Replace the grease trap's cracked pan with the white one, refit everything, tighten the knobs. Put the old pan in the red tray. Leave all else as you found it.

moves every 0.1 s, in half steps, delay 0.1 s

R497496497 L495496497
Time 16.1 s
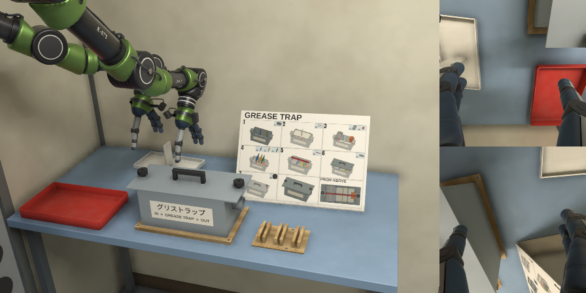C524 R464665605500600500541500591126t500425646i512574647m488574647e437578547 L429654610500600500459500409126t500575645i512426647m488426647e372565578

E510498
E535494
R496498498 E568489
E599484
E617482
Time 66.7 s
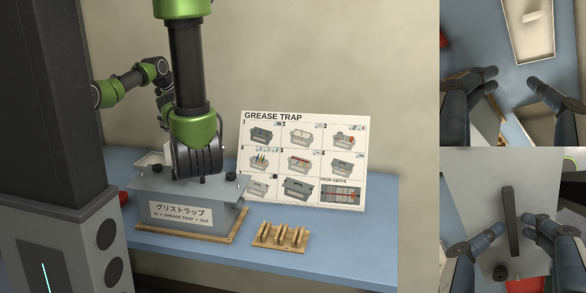C524 R467662560497600492468491406022t500481645i512520646m488520646e483601463 L450655634496600497570505571039t500528645i512472647m488472647e398594547

Rt500501500i500496500m500496500
Rt500499499i500496500m500496500
Rt500499499i500496500m500496500
Rt500499500i500496500m500496500
Ri500495500m500496500
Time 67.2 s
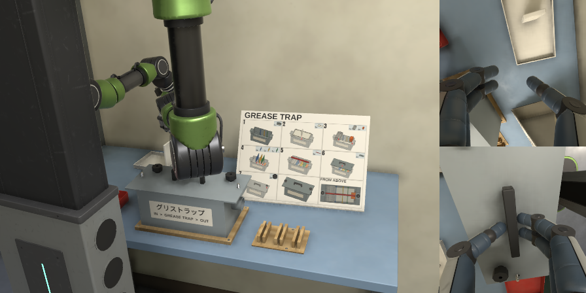C524 R467662560497600492468491406015t500482645i512514646m488514646e483601463 L450655634496600496570505571039t500528645i512472647m488472647e398594547

Rt500499500i500495500m500496500
Rt500499500i500500499m500496500
Ri500501500m500496500
R500496500i500498500m500500499
R500490500t500513495i500488496m500491496
R500484500t500525487i500479490m500481490
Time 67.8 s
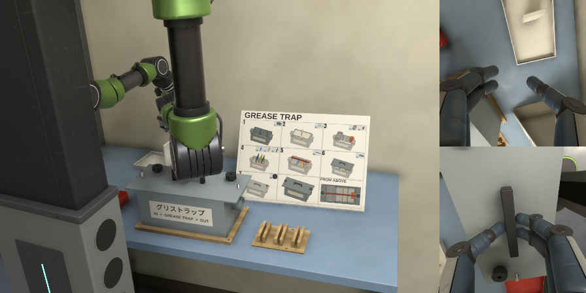C524 R467662559497600492468491406014t500481645i512512647m488511647e483601463 L450655634496600496570505571039t500528645i512472647m488472647e398594547

R499482498t500532481i500474485m500475486
R499484498t500530483m500476487
Ri500474486
R499490498
hold
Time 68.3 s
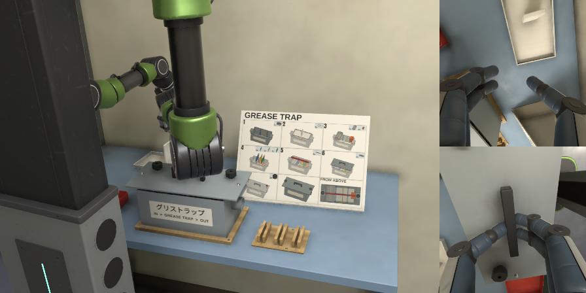C524 R467660559497600492468491406007t500485643i512509646m488509645e483601463 L450655634496600496570505571039t500528645i512472647m488472647e398594547

hold
hold
R499488498
R499478498
R499470498
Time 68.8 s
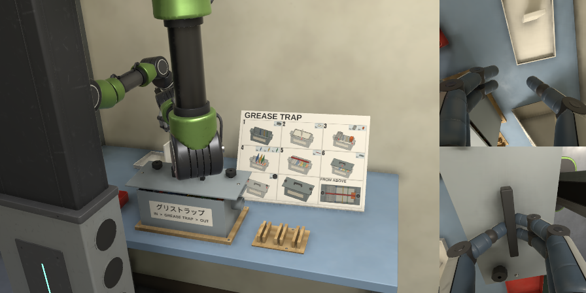C524 R467658559497600492468491406007t500485643i512509646m488509645e483601463 L450655634496600496570505571039t500528645i512472647m488472647e398594547

R505468496
R527462486500510500500
R559458474500524500500
R593468459500540500500
R618482451500550500500
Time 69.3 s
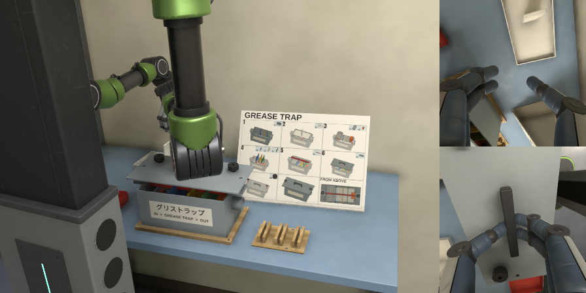C524 R471652558497600492464491407007t500485643i512509646m488509645e484601461 L450655634496600496570505571039t500528645i512472647m488472647e398594547

R631494445500556500500
R636500443500558500500
R638502442499558498500
R638504442499558498500
R638506442499558498500
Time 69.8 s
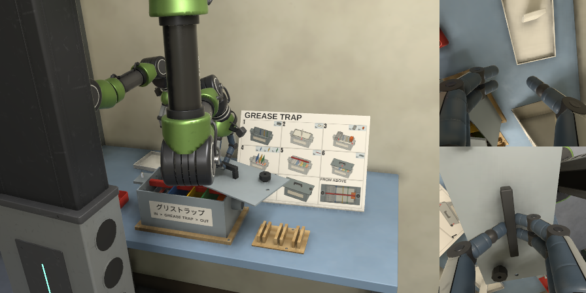C524 R499651546492600494429491430007t500485643i512509646m488509645e478600452 L450655634496600496570505571039t500528645i512472647m488472647e398594547

R638510442499560498500
R636514441499558498500
R634518442499558498500
R632522442499556498500
R632526442499556498500
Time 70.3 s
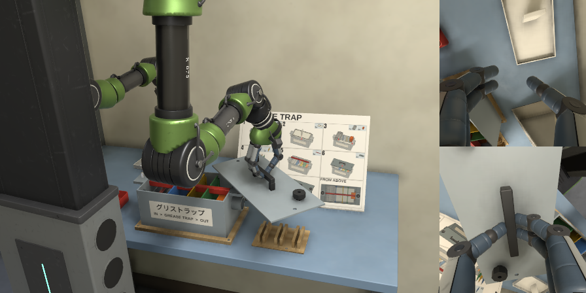C524 R527654535490599498407490465007t500485643i512509646m488509645e473600456 L450655634496600497570505571039t500528645i512472647m488472647e398594547

R628534444499554498500t500528485i500474485
R626538445499552498500
R622546445499552498500
R620550445499550498500
R614560446499548498500
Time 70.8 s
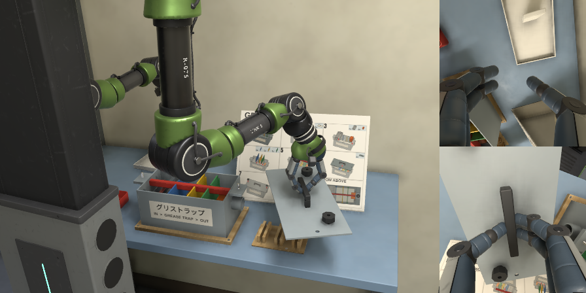C524 R553662524489599501401489502007t500485643i512509646m488509645e478602467 L450655634496600497570505571039t500528645i512472647m488472647e398594547

R607570451499546498500
R589588459499538498500
R569604468499530498500
R541614480
R519612489
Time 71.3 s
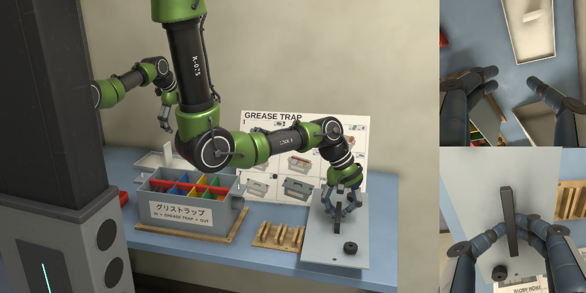C524 R572678516489599504405489528007t500485643i512509646m488509645e488601474 L451655634496600497570505571039t500528645i512472647m488472647e398594547

R505588496
R498560501
R498530501
hold
R497502499
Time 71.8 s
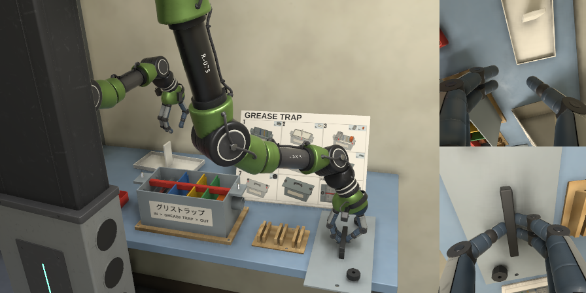C524 R574696515490599504406489531007t500485643i512509646m488509645e496600479 L451655634496600497570505571039t500528645i512472647m488472647e398594547

R497500499
hold
hold
Rt500515494i500486494m500487494 L502500471498542501500t500498500i500503500m500502500
Rt500499500i500499500m500499500 L506500443497584503500t500487496i500511497m500511497
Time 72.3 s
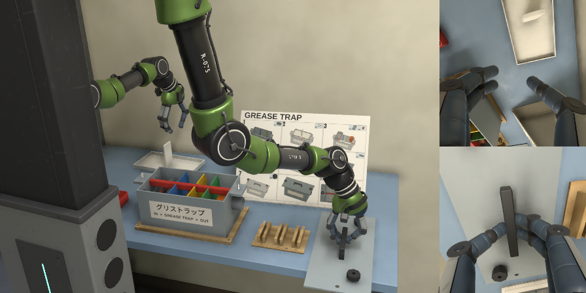C524 R574696515490599504406490531008t500485643i512509646m488509645e496600479 L451655633496600496573506568039t500528645i512472647m488472647e398594547

Rt500499500i500501500m500501500 L502504425497620508500t500497499i500503499m500503499
Rt500498500i500503500m500503500 L498504425498632510500t500486496i500512497m500512497
Rt500497500i500504500m500504500 L492506436499638513500t500504502i500497501m500498501
R498492501500504500500t500493500i500511500m500511500 L488506448500640515500
R493458505500514500500t500491501i500511500m500510501 L489506465501640517500m500495502
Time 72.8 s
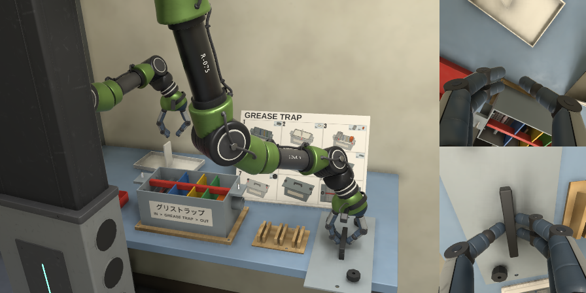C524 R574696515490599504406490532018t500479644i512514646m488515646e496600479 L450657619486599504598514486026t500522644i512479646m488479645e397595544

R484424513499532503500t500495501 L494504476504638518500
R457408541501566506500t500500501 L505502487510638518500t500501501
R431414567503602512500t500502501m500502500 L518502492513638514500
R418430592506626515500 L536500493514638511500
R421444604509636516500m500501500 L552500488514638507500
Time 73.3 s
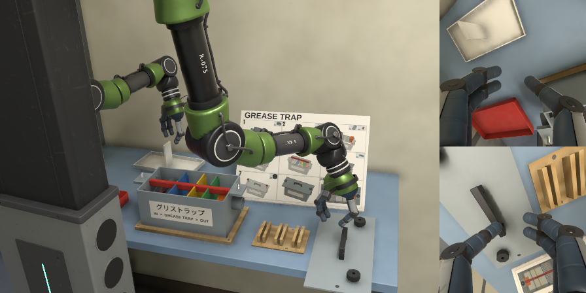C524 R565680524490599511433484572030t500476645i512523646m488522646e493601479 L452657617489596526541528413032t500525646i512476646m488476647e402594546

R433456608513640514500 L566500476513638505500
R445462605515640513500 L575500463512638502500
R460464594517642510500 L580498443511638500500
R471466583517642508500 L578498424507640497500
R473466564513642505500 L569498404504640498500
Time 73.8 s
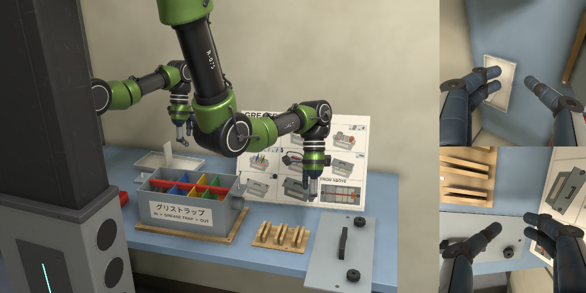C524 R555673546504596528524472593030t500476645i512523646m488523646e497599486 L468657609519593531451536421032t500525646i512476646m488476647e407594543

R473466549509642507500 L559500389500640500500
R463466536506642508500 L543500379499638503500
R450468526504642509500 L525502373498638505500
R432468523503642512500 L504502374500638509500
R415466524505640515500 L484502378501640513500
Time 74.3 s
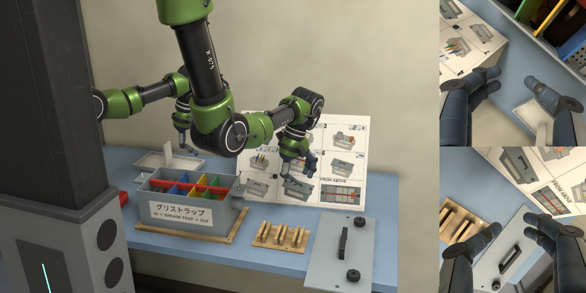C524 R548666554525595517592471528030t500476645i512523646m488523646e494600484 L477658585534594502406534498032t500525646i512476646m488476647e405597533

R400462535508640518500 L465502391504640514500
R388460549510640518500 L456504404507638516500
R380458570513640516500 L452504425512638517500
R379456588515638515500 L453506442518636516500
R390458592515626509500 L463506460523636514500
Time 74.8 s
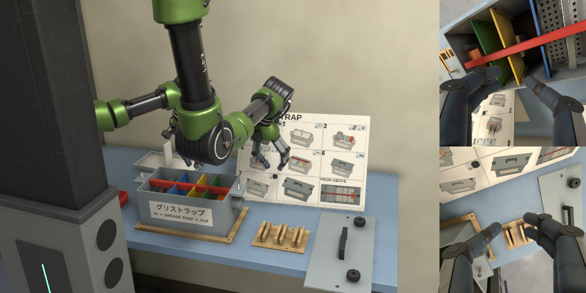C524 R527658565522597497574481436030t500476645i512523646m488523646e486601479 L469659566513597482445523580032t500525646i512476646m488476647e394600522

R407462586513608505500 L474512470524634511500
R438472562510572502500 L489526474522628506500
R465484535 L498540475515614500500
L502534480508580499500
hold
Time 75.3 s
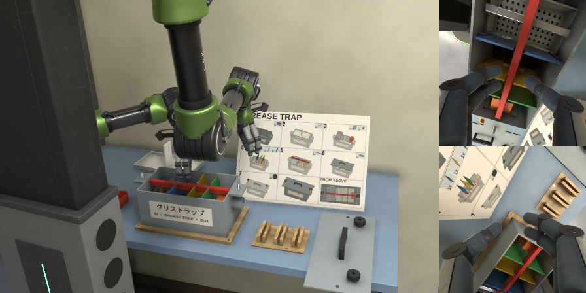C524 R514653576517598492535487407030t500476645i512523646m488523646e485601482 L466664560497600491525509596032t500525646i512476646m488476647e383602516

R499498498502500499500
hold
hold
hold
Rt500501500 L493520503t500495500i500504501m500505500
Rt500509497i500494498m500493498 L489538505
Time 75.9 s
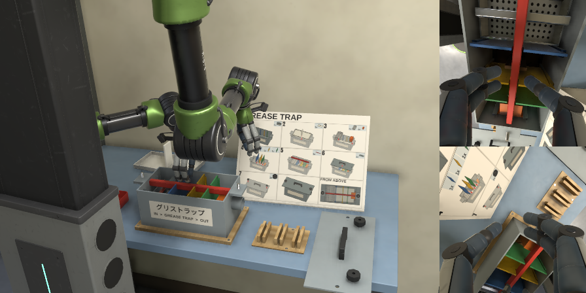C524 R514653576517598493535487407029t500476645i512523646m488523646e485601482 L466666560497600492531509595030t500524646i512476646m488477647e382602516

Rt500503500i500497500m500497500 L489548505t500495500i500505500m500505500
Rt500508498i500494499m500494499 L494542501t500495500i500506500m500505500
Rt500517493i500487496m500487496 L497528499t500495500i500506500m500505500
Rt500502500i500499500m500499500 Lt500495500i500505500m500505500
Rt500493503i500503502m500504502 Lt500495500i500506500m500505500
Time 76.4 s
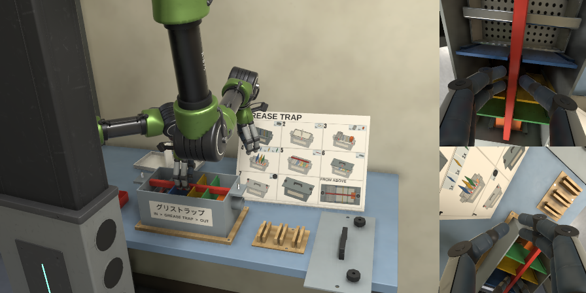C524 R514653576517598493535487407004t500491641i512512644m488512644e485601482 L465673561497600492531509595014t500516646i512484647m488485647e382602516

Rm500507503 Lt500495500i500506500m500505500
L497500499t500499500i500506500m500501500
Lt500487494i500510496m500510496
Ri500501500 Lt500475486i500519490m500519491
Lt500466478i500526485m500527486
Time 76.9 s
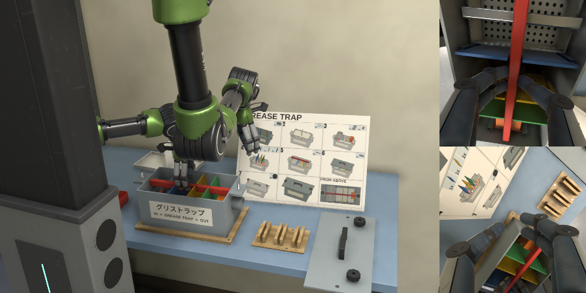C524 R514653576518598493535487407021t500480646i512518647m488518647e485601482 L465674561497600492531509595008t500513645i512488647m488487647e382602516

Lt500468479
L499494498t500469480i500527485
L499476498t500470481m500527485
L497452499
L490424507
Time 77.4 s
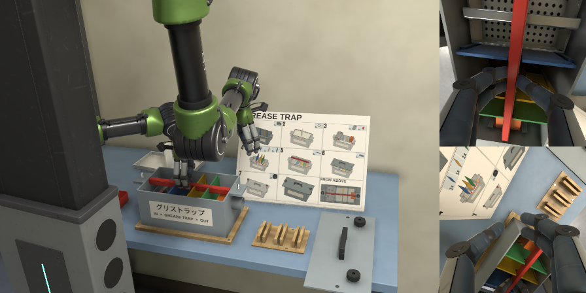C524 R515653576517598493535487407022t500480646i512519647m488518647e485601482 L465671561497600492531509595007t500512644i512487647m488487646e382602515

R494500496500498500500 L476412519500496500500
R471504484500484500500 L448432545500492500500
R443510470500464500500 L421466569500486500500
R412518453500436500500 L399500590500482500500
R390526443500414500500 L387518597500478500500
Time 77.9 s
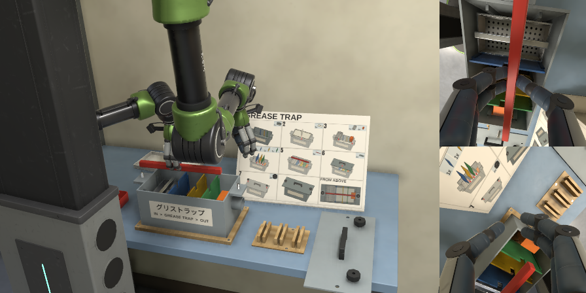C524 R507655573519598496550487414022t500480646i512519647m488519647e483601477 L454660571498600491525509596007t500512644i512487647m488487646e377602513

R381536438500400500500 L383528601500478500500
R385546441500400500500 L379534603500476500500
R408556453501416502500 L377540604503476501500
R435558465501438502500 L378542606503476501500
R465544480501464502500 L375546605503476501500
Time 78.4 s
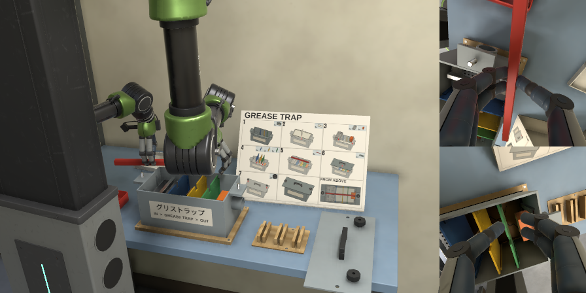C524 R487664563518598508591486460022t500480646i512519647m488519647e481602466 L430667592500600490509509599007t500512644i512487647m488487646e377602511

R483524490 L375546605503476501500
L375550603503476501500
L375550603503476501500
L376554602503476501500
L378558601502476504500
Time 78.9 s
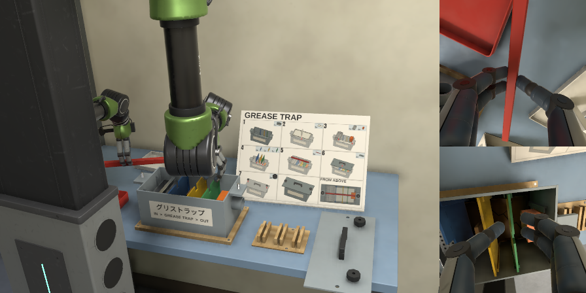C524 R484667562517598509593487467022t500480646i512519647m488519647e481602465 L405677614502600491492509599007t500511644i512487647m488487646e382602520

L388574593502478504500
L403588582501482502500
L432596554503488501500t500470482i500528484m500528485
L463594529
L487574510
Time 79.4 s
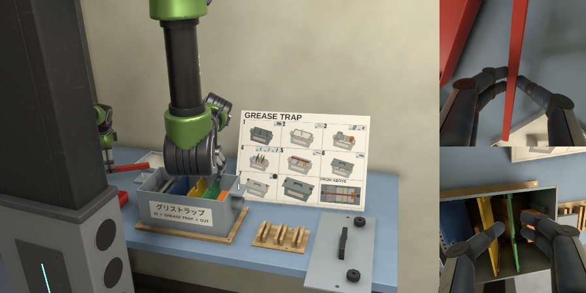C524 R484667562517598509593487467022t500480646i512519647m488519647e481602465 L387695629503600491480509598007t500512644i512488647m488487646e383598540

L496552502
L500526500
L501512497
hold
hold
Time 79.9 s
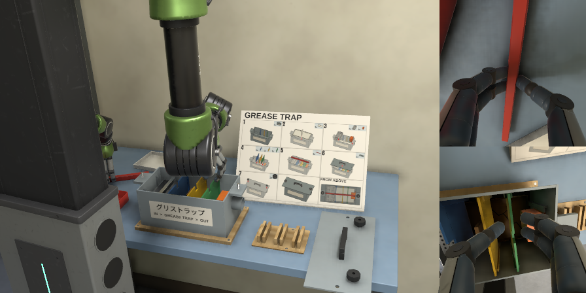C524 R484667561517598509593487467022t500480646i512519647m488519647e481601465 L386701630502600492480508598007t500512644i512488646m488487646e383597545

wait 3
R502500499
hold
Lt500471483
hold
hold
R500516496t500505500i500495500m500495500 L500502496t500484493i500515494m500515494
R500530491498500501500 L500500496t500499500i500501500m500501500
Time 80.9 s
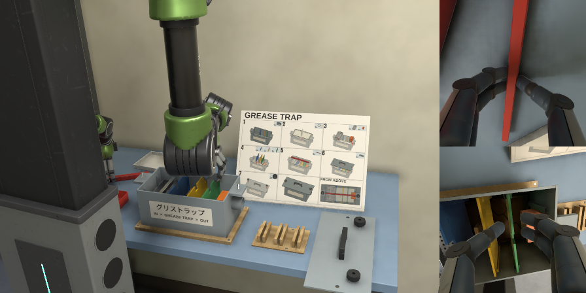C524 R485668562517598509593487467020t500481646i512518647m488518647e481602465 L386701630502600492480508598007t500512644i512487646m488487646e383597545

R500538491t500506500i500495500m500495500 Lt500501500i500499500m500499500
R499536494t500506500i500495500m500495500 Lt500502500i500497500m500497500
Rt500505500i500495500m500495500 Lt500503500i500497500m500497500
R498512496t500506500i500495500m500495500 L500494496500496500500t500507500i500492500m500493500
Rt500506500i500495500m500494500 L503470497500482500500t500509500
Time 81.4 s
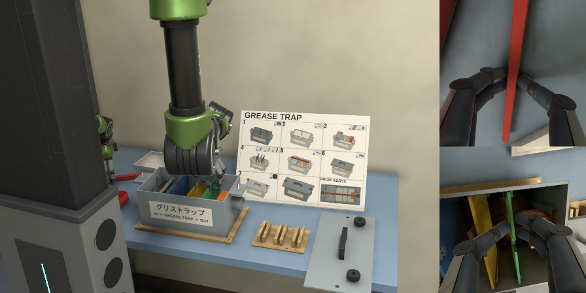C524 R484674561517598508593487467004t500489646i512511647m488510647e481602466 L386701629502600492480508598017t500517645i512483647m488483647e383597544

Rt500505500i500495500m500494500 L507446497498462501500i500495500
Rt500502499i500499499m500498499 L515438495498430501500
R501500497t500514493i500489495m500489495 L525444493498402501500t500501501
Rt500526483i500480489m500480488 L533454495499382503500
R502498499t500532477i500474485m500473484 L538462497499372503500
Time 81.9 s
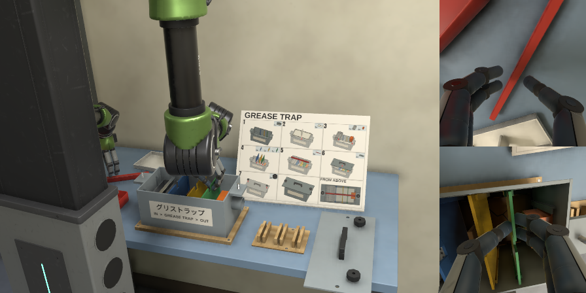C524 R484674561517598508593487467000t500492646i512508647m488508647e481602466 L389692628506600492442510581028t500524645i512478647m488478647e384598541

R502478499 L540468496497368503500
R502454499t500530479 L539472494496368502500
R501414497 L536474493496368500500
R501382497 L535476491496368500500
R499352498 L535478491496368500500
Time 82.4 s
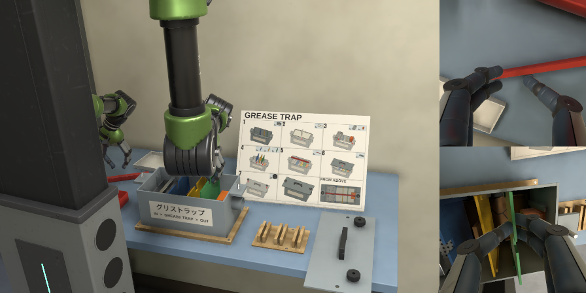C524 R485663561517598509593487467000t500494644i512508646m488508646e481601464 L398686628510599500401510493028t500523646i512478647m488478647e390593553

R503344497 L537480490495368498500
R533368486 L537482490495368498500
R573406472499502498500 L535482491496368495500
R610452456 L537482490496368495500
R633486444497502499500 L536482488498366495500
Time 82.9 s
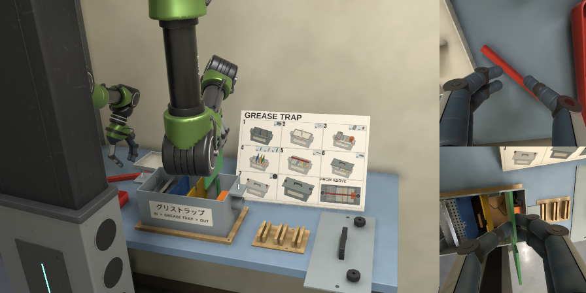C524 R494639558517598509593487466000t500494644i512508646m488508646e480601465 L405683627508599507448511416028t500523646i512478647m488478647e391589561

R642514436 L537482490498366495500
R643530433497500497500 L536482488498366495500
R639544433 L539484490499368494500
R635552435 L540484491500368496500
R632558433 L540484491502368495500
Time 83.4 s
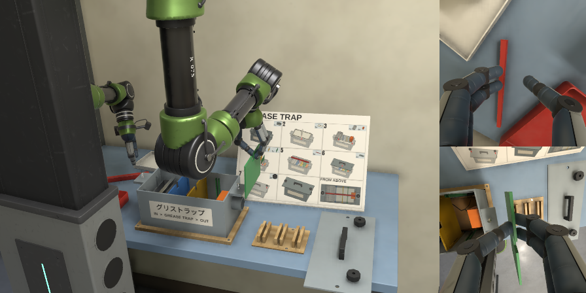C524 R522645545517598508593486466000t500494644i512508646m488508646e478602466 L412679625500599512538511408028t500523646i512478647m488478647e389592555

R629566435497498499500 L542482491502366495500
R620582439 L544482490502366495500
R605598445 L545482489503366497500
R574608459 L546482491503368497500
R540606476 L549482492504368498500
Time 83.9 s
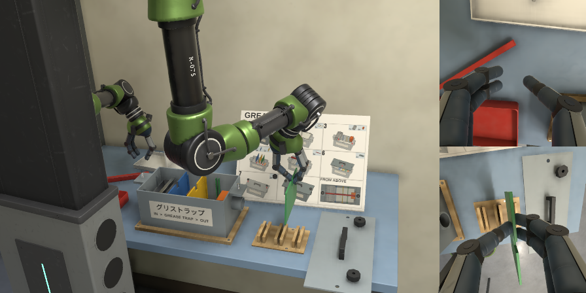C524 R544660534517598507593486467000t500494644i512508646m488508646e482602471 L420677624491599510594512468028t500523646i512478647m488478647e388597544

R515578489 L552480490504368498500
R503544497 L555478491505374498500
R499516498 L542482492505406498500
R499504498499500498500t500529481i500474485m500473484 L527488497
hold
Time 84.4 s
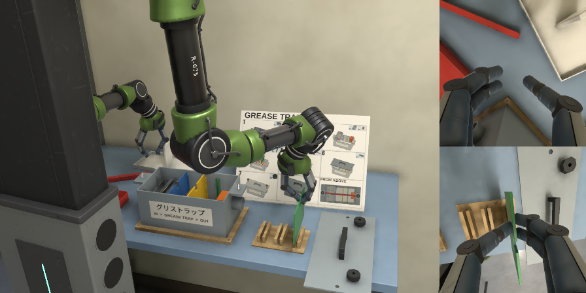C524 R548672532518598507593485467000t500494644i512508646m488508646e485602473 L430673623486599501585512551028t500523646i512478647m488478647e389599535

hold
R497498499
hold
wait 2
L498500495
R497498499
